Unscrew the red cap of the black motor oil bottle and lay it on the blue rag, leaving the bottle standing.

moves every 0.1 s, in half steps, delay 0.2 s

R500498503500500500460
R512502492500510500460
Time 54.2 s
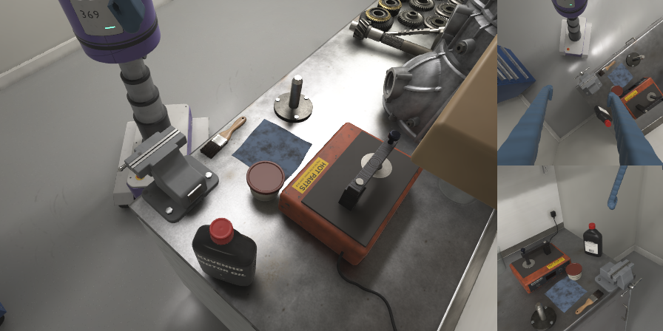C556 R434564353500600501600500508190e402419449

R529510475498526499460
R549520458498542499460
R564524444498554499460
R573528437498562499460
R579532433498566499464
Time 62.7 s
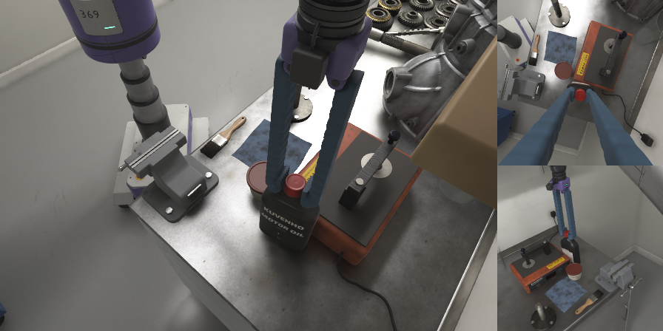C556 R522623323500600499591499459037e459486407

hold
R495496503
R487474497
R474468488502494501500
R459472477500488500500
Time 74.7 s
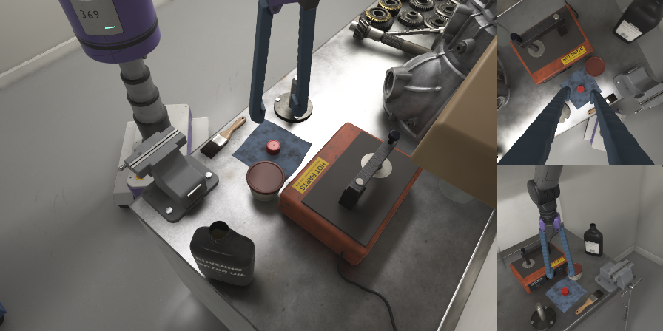C556 R518635385501600500402501479071e460453437

hold
R500496503
hold
hold
hold
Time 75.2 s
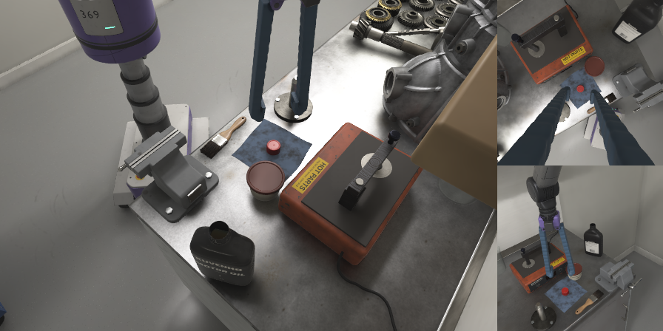C556 R518635385500600501402500479071e461453437

hold
hold
hold
hold
hold
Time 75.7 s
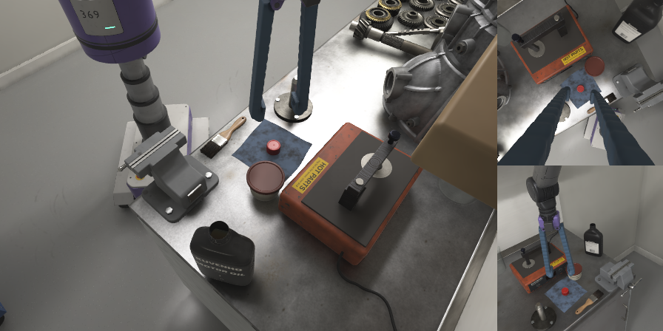C556 R518635385500600501402500479071e461454437

hold
hold
hold
hold
hold
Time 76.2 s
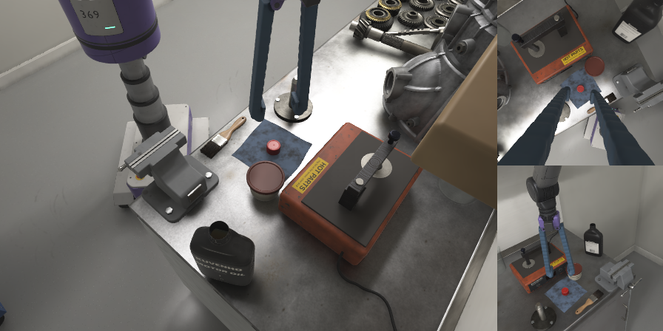C556 R518635385500600501402500479071e461454437

done
